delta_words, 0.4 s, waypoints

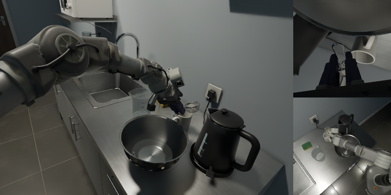R 168 401 607, 62 77 12, -65 43 62, 17. Camera 566, 3 49 87, 100 -6 0

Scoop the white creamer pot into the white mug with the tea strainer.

R right 11 up 1 near 7 tipnear 7 ccw 7 tipright 4 close 17
